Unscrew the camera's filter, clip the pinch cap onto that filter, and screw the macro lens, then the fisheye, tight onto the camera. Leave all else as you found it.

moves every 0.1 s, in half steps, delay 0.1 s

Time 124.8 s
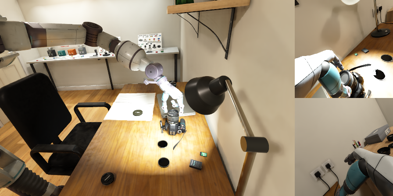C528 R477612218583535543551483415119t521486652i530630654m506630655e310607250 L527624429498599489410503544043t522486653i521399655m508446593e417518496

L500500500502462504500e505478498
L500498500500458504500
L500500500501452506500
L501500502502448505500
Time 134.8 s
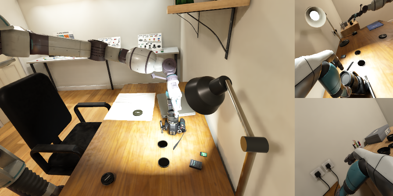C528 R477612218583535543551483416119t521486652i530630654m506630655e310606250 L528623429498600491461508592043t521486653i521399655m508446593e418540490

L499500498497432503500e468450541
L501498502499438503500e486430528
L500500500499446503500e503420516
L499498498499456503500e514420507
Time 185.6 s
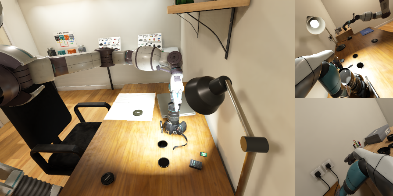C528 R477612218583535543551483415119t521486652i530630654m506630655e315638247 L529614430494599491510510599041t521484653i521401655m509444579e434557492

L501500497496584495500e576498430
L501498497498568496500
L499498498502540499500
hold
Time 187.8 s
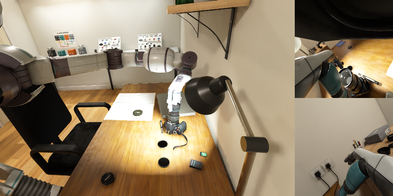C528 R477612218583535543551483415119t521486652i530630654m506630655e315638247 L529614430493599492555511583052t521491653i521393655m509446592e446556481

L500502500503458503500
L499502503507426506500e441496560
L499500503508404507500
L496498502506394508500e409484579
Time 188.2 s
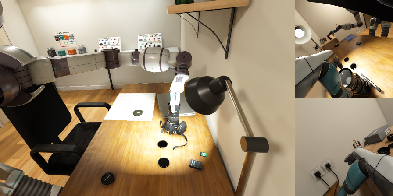C528 R477612218583535543551484415119t521486652i530630654m506630655e315638247 L530615430492599493521508597051t521491653i521393655m509446593e440557487

L498498501505396506500
L500498500504404505500e419474559
L500500500503414503500
L500498500503420503500e446464536
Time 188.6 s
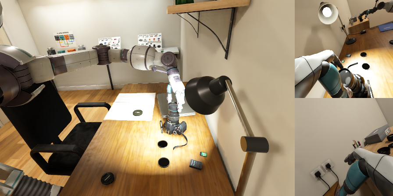C528 R477612218583535543551483415119t521486652i530630654m506630655e315638247 L530615430491599492447502585051t521491653i521393655m509446593e421551502

L498500501505426502500
L499498498505430502500
L499500498505434502500
L500500500503434503500
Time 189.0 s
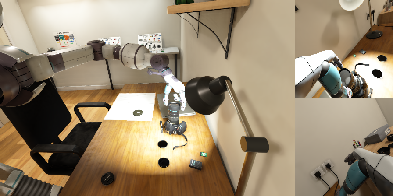C528 R477612218583535543551483415119t521486652i530630654m506630655e315638247 L530615430491599492413497549051t521491653i521393655m509446593e415544506

L501500502505432502500
L500500500506432504500
L500500500507430506500
L500500500507424506500
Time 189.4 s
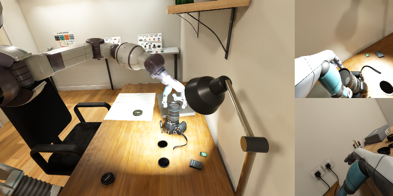C528 R477612218583535543551483415119t521486652i530630654m506630655e315639247 L530615430492599490400492503051t521491653i521393655m509446593e416542505

L500500500509416505500e545488473
L500500500510406507500
L500498500511396510500e584484442
L502498499511390510500
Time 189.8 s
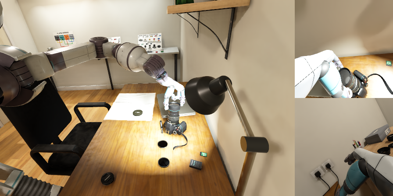C528 R477612218583535543551483415119t521486652i530630654m506630655e315639247 L529615430493599489420488441051t521491653i521393655m509446593e427540498

L502498499514388511500e595494424
L500502500514388511500e592498418
L499500498512390512500e591476410
L499500498512400512500e576448415
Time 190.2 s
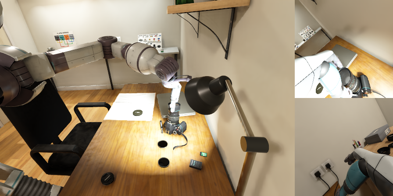C528 R477612218583535543551483415119t521486652i530630654m506630655e315638247 L529615430494599489486488402051t521491653i521393655m509446593e444538484

L499498498511416510500e561432422
L500496500508444507500e539448445
L500494500504474505500
hold
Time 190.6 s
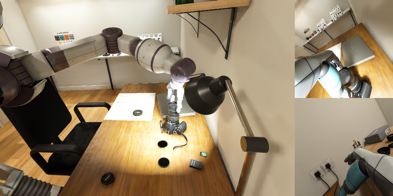C528 R477612217583535543551484415119t521486652i530630654m506630655e315639247 L529615430494599491528493404051t521491653i521393655m509446593e452529473

hold
hold
L502502499500502500500t500496500i500504500
Lt500493500i500507500
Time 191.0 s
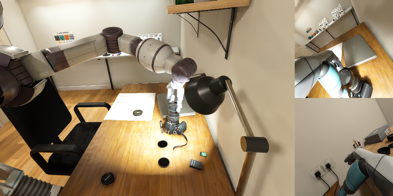C528 R477612218583535543551484415119t521486652i530630654m506630655e315639247 L529615430493599491528494404050t522491653i521394655m509446593e453529473

L500502500502504499500t500490500i500510500
L498500501502504499500t500497500i500501500
L499500498500504500500t500499500i501503500
L499500498500504500500t500494500i501509500m500500497
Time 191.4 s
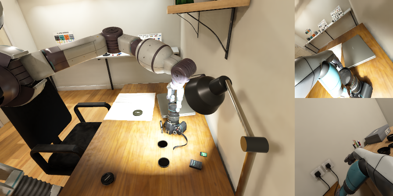C528 R477612218583535543551483415119t521486652i530630654m506630655e315639247 L529615430493599492525494403042t522485653i521398655m509446593e452529473

L499500498500504500500t500488499i501515499m500501496
L500500500499506498500t500487499i501514499m500500496
L500502500497522497500t500484498i502516498m500500496
L499502498497540497500i502517498m500500496e479488523
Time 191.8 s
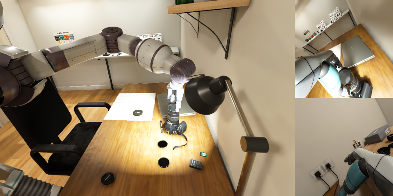C528 R477612218583535543551484415119t521486652i530630654m506630655e315639247 L529615430493599492518493402040t521483653i521400655m509446588e451529474

L500502500496566495500m500500496
L502502499492584493500m500500496e450486554
L500502500492594493500
L500502500491596491500t502485498m500500496e427492571
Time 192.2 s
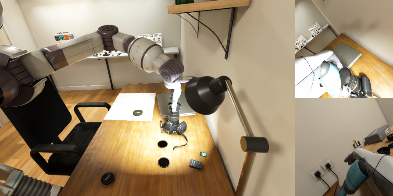C528 R477612218583535543551484415119t521486652i530630654m506630655e315639247 L529615430492599492473490404039t521483653i521400654m509446583e446526480

L500502500491598491500
L499502498490598492500
L500502500490596492500m500498498e420518565
L498502501490594492500
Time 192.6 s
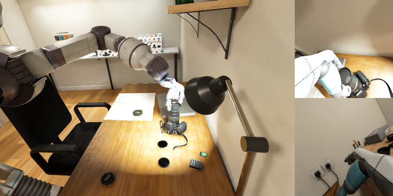C528 R477612218583535543551483415119t521486652i530630654m506630655e315638247 L530615430492599493413490451040t521483653i521401654m509445579e428527496

L498504501490588492500e437514544
L499504498490580493500e452502530
L499506498491574495500
L499506498491568495500
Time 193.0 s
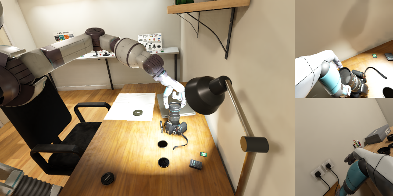C528 R477612218583535543551483415119t521486652i530630654m506630655e315639247 L530615429493600493401493508040t523483653i521400654m509444578e419528503

L498506501492562497500e485518511
L497508503492560497500
Re502498499 L501508502493562494500t497485499e495554509
L503508503493562494500e499582507
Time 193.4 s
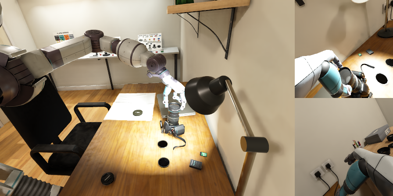C528 R477612217583535543551484415119t521486652i530630654m506630655e315638247 L529615429493600493413497549040t525483653i521400654m509444578e417534504

L502508504491562495500e505588502
L502506504492562497500
L501504502494554496500t496485498
L500502500497534497500
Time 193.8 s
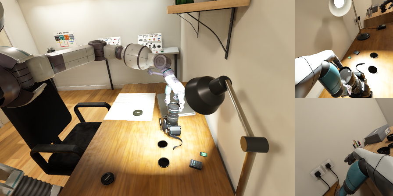C528 R477612218583535543551483415119t521486652i530630654m506630655e315639246 L529616429493599493440502580040t524483653i521401654m509444578e420547503

L500504500497514499500
hold
hold
hold
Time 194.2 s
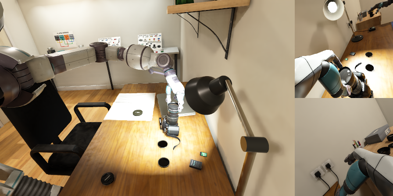C528 R477612218583535543551483415119t521486652i530630654m506630655e315639246 L529616429493599493445502584040t524483653i521401654m509444578e421548503

L502498499501500502500t496485498
L502494499
L503492497503500501500
L501492493503502501500
L502492486505502502500
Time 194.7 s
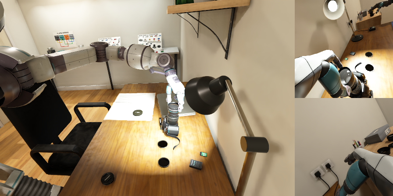C528 R477612218583535543551484415119t521486652i530630654m506630655e315639246 L530615429492599494445500583040t520483653i521401654m509444578e422547502

L502492481506500504500
L503494479509500505500
L502494479509500505500
L501496482t502484499
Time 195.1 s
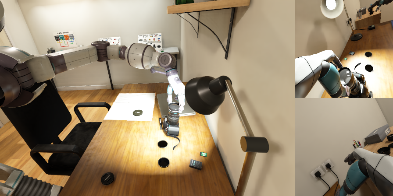C528 R477612218583535543551483415119t521486652i530630654m506630655e315639247 L530615426489599498445496584041t519484653i521401655m509444578e425546500

L500500485
L500502491
L500502496t504482498
hold
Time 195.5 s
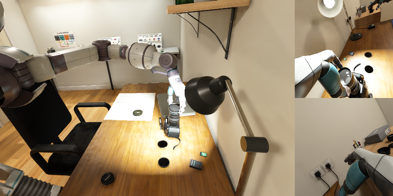C528 R477612218583535543551483415119t521486652i530630654m506630655e315639247 L530615423488599500445493584041t519485653i521402654m509444578e427545499

Lt504483498i502514498
hold
hold
hold
